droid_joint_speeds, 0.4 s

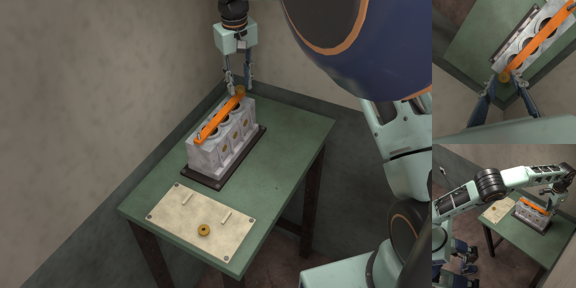R joints 3 57 29 56 -26 72 -169, 673 107 976, 0 -1 -100, -18 98 -1, 38. Torso joints 385. Base. Camera -188 311 1643, 70 -9 -71, -23 -97 -10

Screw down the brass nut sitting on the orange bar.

[0.00, 0.02, 0.01, -0.03, 0.01, 0.02, -0.02, 0.89, 0.000, 0.000, 0.000, 0.000]
